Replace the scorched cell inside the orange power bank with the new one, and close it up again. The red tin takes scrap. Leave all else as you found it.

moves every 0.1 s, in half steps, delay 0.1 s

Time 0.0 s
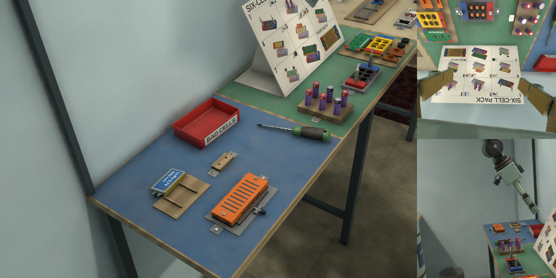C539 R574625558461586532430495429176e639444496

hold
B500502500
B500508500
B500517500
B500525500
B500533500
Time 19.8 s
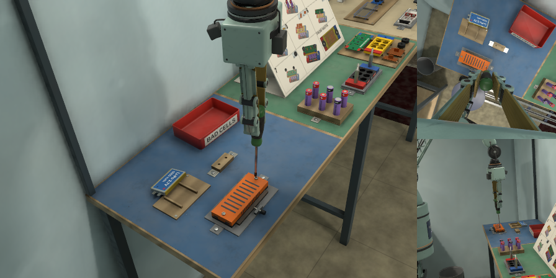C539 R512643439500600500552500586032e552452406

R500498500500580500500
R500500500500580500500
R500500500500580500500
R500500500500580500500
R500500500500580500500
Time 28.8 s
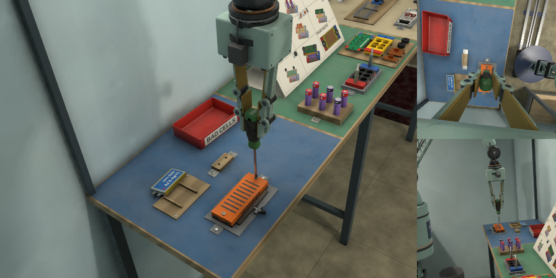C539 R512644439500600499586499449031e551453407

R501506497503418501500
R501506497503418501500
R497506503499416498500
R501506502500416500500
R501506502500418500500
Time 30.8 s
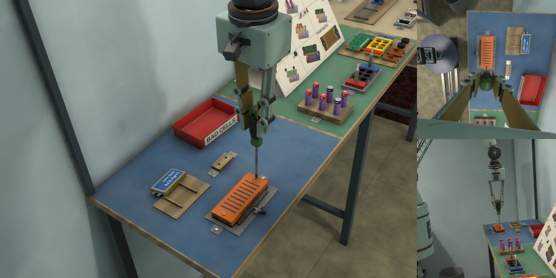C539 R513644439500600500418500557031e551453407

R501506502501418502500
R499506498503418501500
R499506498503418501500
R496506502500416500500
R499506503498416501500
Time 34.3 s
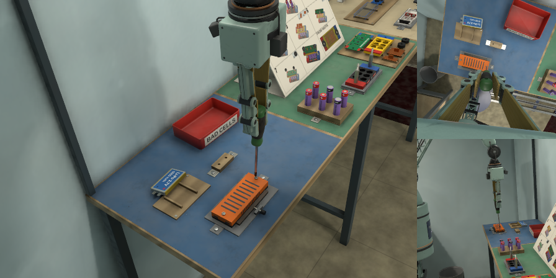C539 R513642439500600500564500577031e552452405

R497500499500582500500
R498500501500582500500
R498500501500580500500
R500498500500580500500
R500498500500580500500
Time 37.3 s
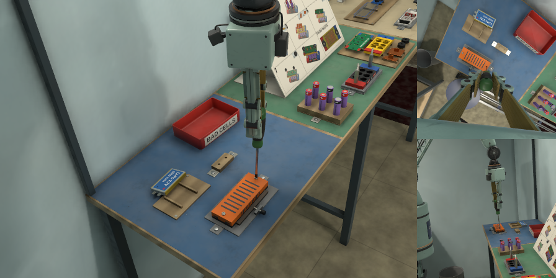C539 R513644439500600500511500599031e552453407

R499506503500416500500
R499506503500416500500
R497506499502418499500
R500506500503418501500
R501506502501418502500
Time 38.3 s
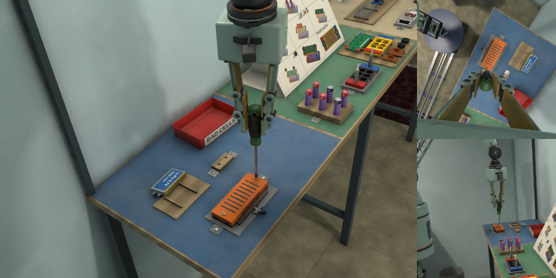C539 R512644440501600499401501515031e551453407

R500506500501418502500
R496506500502418499500
R496506500502416499500
R500506500501438502500
R503506501499472503500
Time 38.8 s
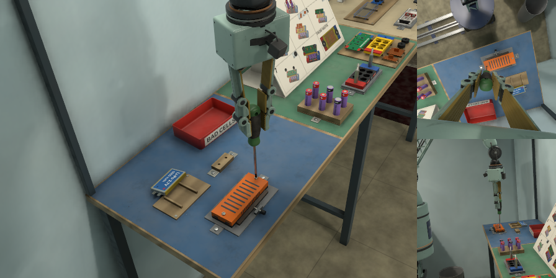C539 R512644440501600500418501443031e551453407

hold
hold
R498504501
R500496500500498500500
R500490500500504500500
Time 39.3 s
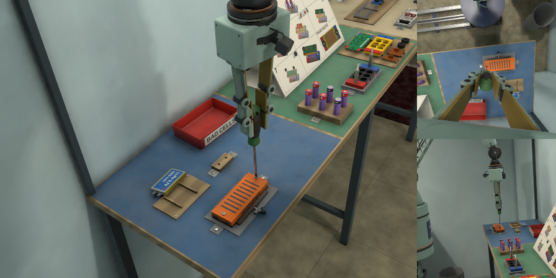C539 R512644440500600500421500438031e552453407

R500490500500534500500
R500494500500566500500
R502498499500578500500
R502498499500580500500
R501500502500580500500
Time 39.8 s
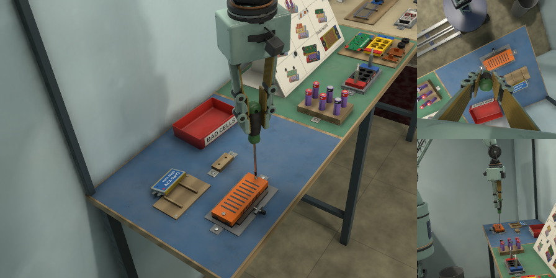C539 R513642440500600500402500482031e553452406

R502500499500580500500
R502500499500580500500
R502500499500580500500
R500500500500580500500
R501500497500580500500
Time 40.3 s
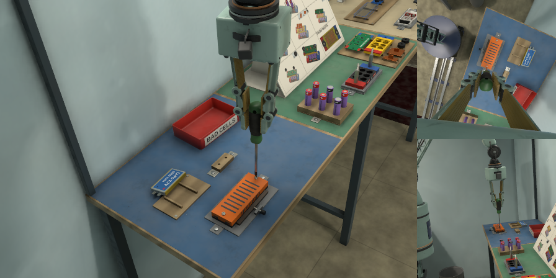C539 R513642440500600500416500555031e553452406

R501498497500580500500
R499500498500580500500
R499500498500580500500
R499500498500580500500
R499498498500580500500
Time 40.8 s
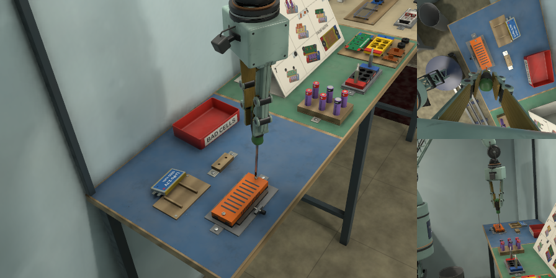C539 R513642439500600500478500597031e553452406

R497500499500580500500
R497500499500580500500
R499500498500580500500
R499498498500580500500
R498500501500582500500
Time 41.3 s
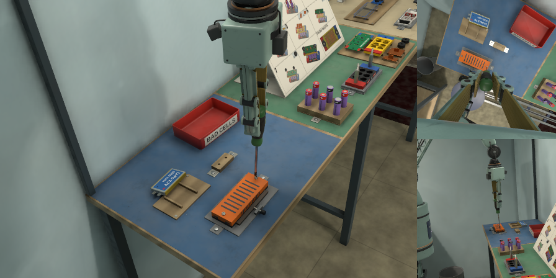C539 R513642439500600500551499586031e552452405

R499500503498582501500
R499500503498580501500
R497500499500580500500
R499500498500580500500
R500500500500580500500
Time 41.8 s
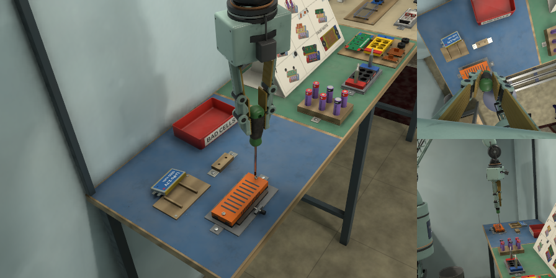C539 R512642439500600500597500526031e552452406

R500498500500580500500
R498500501500580500500
R498500501500580500500
R499500503500580500500
R500498500500580500500
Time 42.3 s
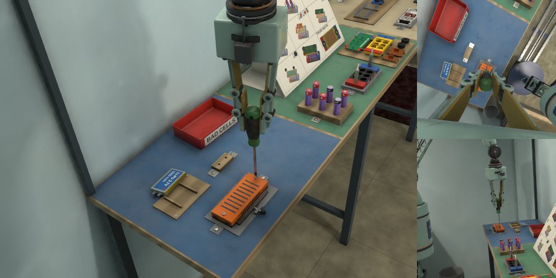C539 R512642439500600500588500452031e552452406

R500500500500578500500
R500506500500554500500
R501516502
R500514500500476500500
R502506499501440502500
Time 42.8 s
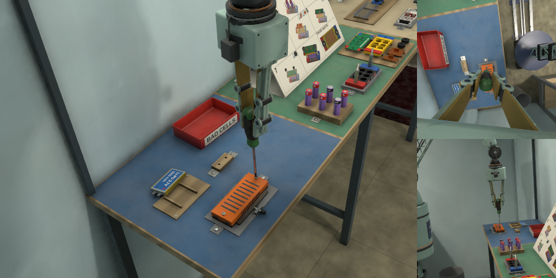C539 R512644439500600499558499419031e551453407

R501506497503422501500
R499506498502418499500
R497506499501418497500
R501506502500418500500
R502506499501416502500
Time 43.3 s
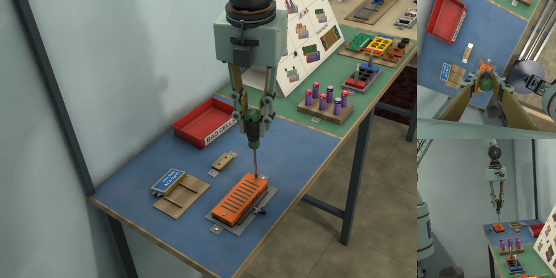C539 R512644439501600500597499478031e551453406

R503506501501418502500
R501506502500418500500
R501506502500418500500
R499506503500418500500
R498506501502416499500
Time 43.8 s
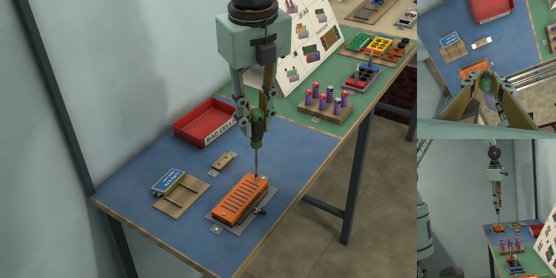C539 R513644439500600499586500551031e551453407

R502506499503416501500
R503506501501418502500
R501506502500418500500
R499506503499418498500
R501506502500418500500
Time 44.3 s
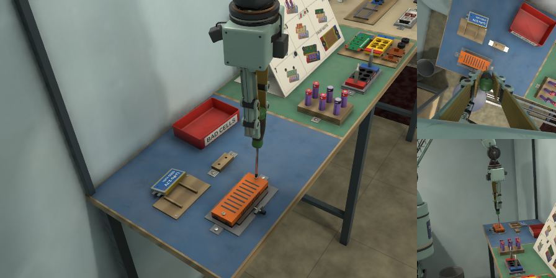C539 R513644439501600500526500597030e551453407

R503506501501418502500
R499506503500418500500
R500506500502418499500
R498506501502416499500
R501506502501416502500
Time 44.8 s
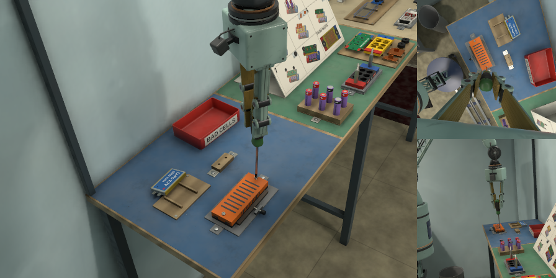C539 R513644439500600500452500588030e551453407

R499506503500418500500
R499506503500418500500
R498506501502418499500
R497506503500418500500
R500506500501418502500
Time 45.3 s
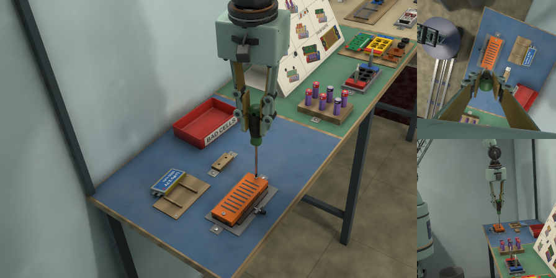C539 R513644440501600500405501530030e551453407

R500506500501418502500
R500506500501418502500
R496506502500416500500
R496506502500418500500
R499506498503440501500
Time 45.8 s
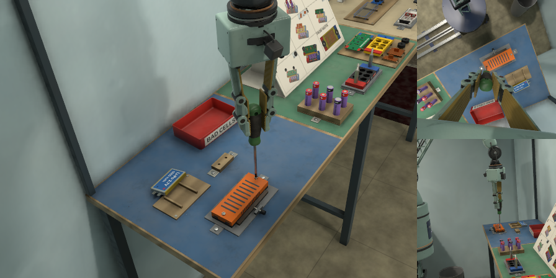C539 R512644440501600499411500455030e551453407

R500506500501472502500
hold
R500506500500498500500
R499506498
hold
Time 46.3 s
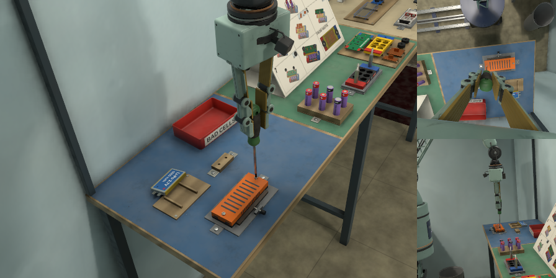C539 R512644440500600500421500438030e551453407

hold
R500500500
R500492500
R500488500500520500500
R501492502500554500500
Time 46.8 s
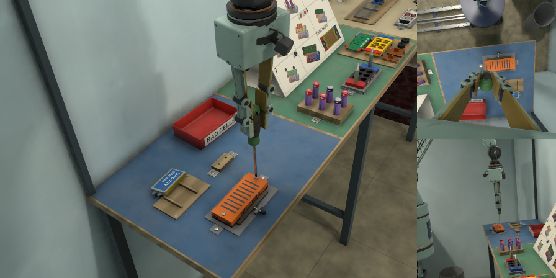C539 R512643440500600500420500440030e552452406

R501498502500576500500
R502500499500580500500
R502498499500580500500
R500500500500580500500
R502500499500578500500
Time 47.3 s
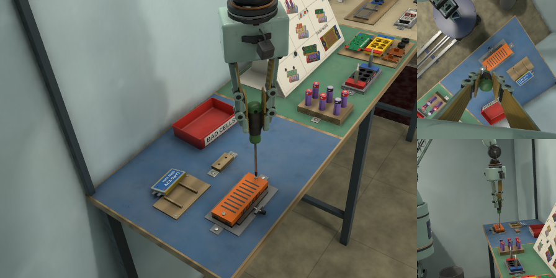C539 R513642440500600500400500506030e552452406

R502500499500580500500
R502498499500580500500
R500500500500580500500
R499500498500580500500
R499500498500580500500
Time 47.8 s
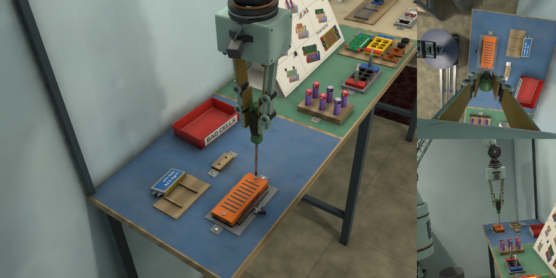C539 R513642440500600500432500573030e552452406

R501498497500580500500
R501500497500580500500
R499500498500582500500
R497500499500582500500
R499498498500580500500
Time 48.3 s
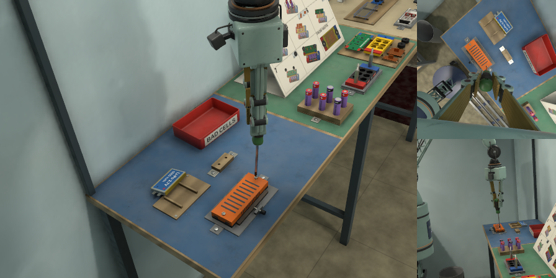C539 R513642439500600500502500600030e552452406

R499500498500580500500
R498500501500580500500
R498500501500580500500
R499498498500580500500
R501500497501580502500
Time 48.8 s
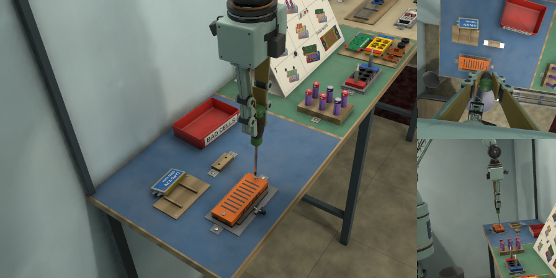C539 R512642439500600500571500571030e552452405

R498500501500580500500
R498500501500580500500
R497500499500580500500
R498500501500580500500
R496498502500580500500
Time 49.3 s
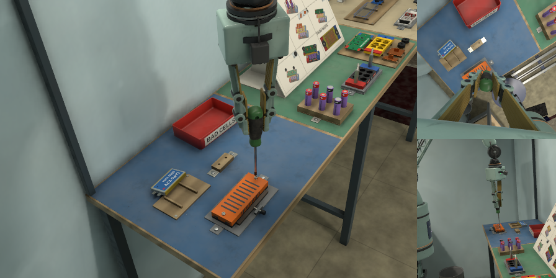C539 R512642439500600500600500502030e552452405

R498500501500582500500
R500500500500580500500
R503500501501580502500
R499498503500580500500
R498502501500566500500
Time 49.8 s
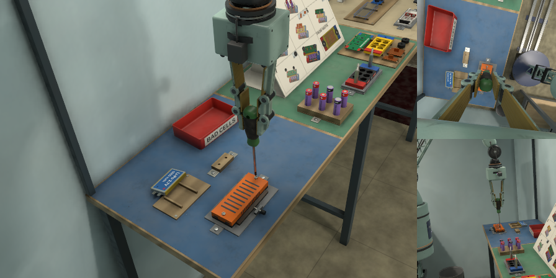C539 R512642439500600500573500432030e552452405

R500512500500534500500
R500516500500494500500
R500510500500452500500
R500506500500428500500
R502506499501420502500
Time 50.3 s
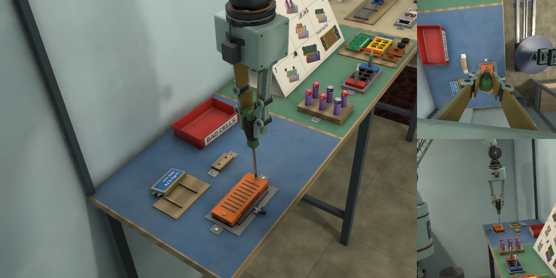C539 R512644439501600499574499432030e551453407

R502506499501418502500
R499506498502418499500
R499506498502418499500
R503506501501418502500
R503506501501418502500
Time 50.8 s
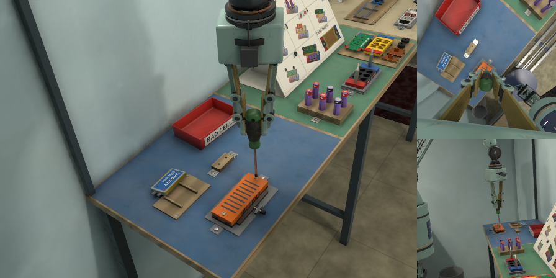C539 R512644439501600500600499501030e551453406

R501506502500418500500
R500506500502418499500
R502506499503418501500
R503506501501418502500
R499506503499418498500
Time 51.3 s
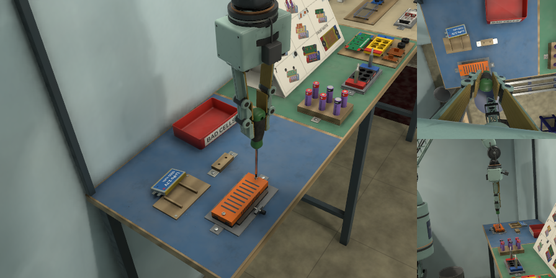C539 R513644439500600501571500570030e552453406

R499506503499418498500
R501506502500418500500
R503506501501418502500
R501506502500418500500
R500506500502418499500
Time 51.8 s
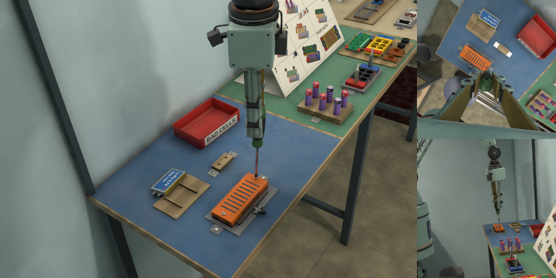C539 R513644439500600500503500600030e552453407

R500506500502418499500
R502506504500418500500
R502506504500418500500
R500506504500418500500
R498506501502418499500
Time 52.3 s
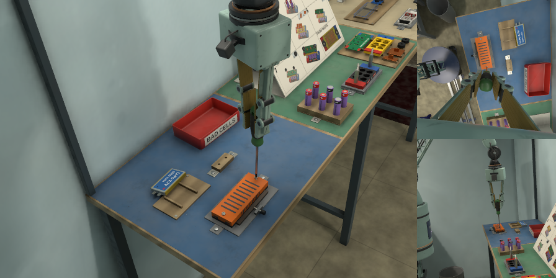C539 R513644439500600499433500575030e552453407

R497506503502418499500
R500506500503418501500
R499506503501418502500
R501506502501422502500
R497506503500448500500
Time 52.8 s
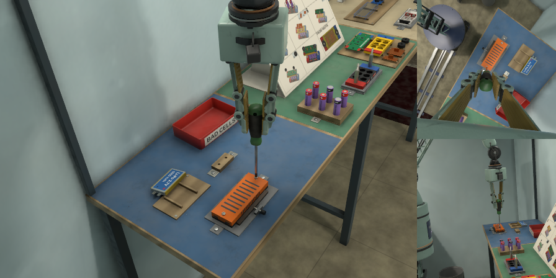C539 R513644440500600500400500508030e552453407

hold
hold
hold
R500492500501506502500
R498480496501516502500
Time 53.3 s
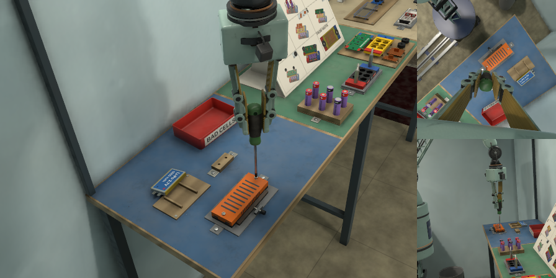C539 R513644440500600500400500494030e552453407

R489478481503534501500
R482486469503550501500
R483494477500562500500
R493498488498566501500
R495500493496568502500
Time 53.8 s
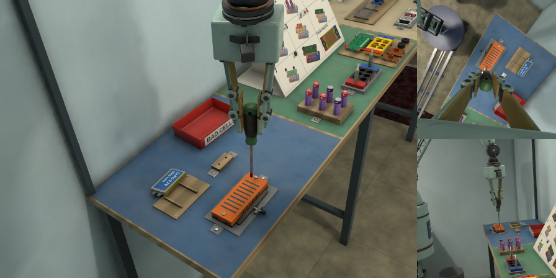C539 R510640435500600501407500535030e552450401

R493500490498570501500
R493498488500568500500
R493498488500566500500
R494500492498568501500
R491500489498568501500
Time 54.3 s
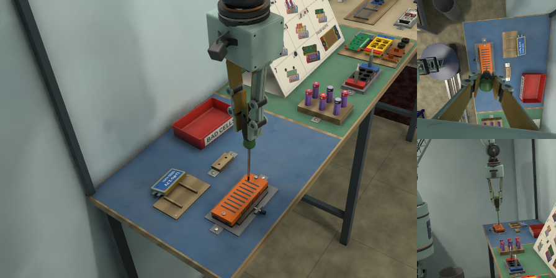C539 R508640432500600501447499585030e551450400

R490500487498568501500
R488500483500566500500
R488500483500566500500
R489500485498566501500
R489500485498568501500
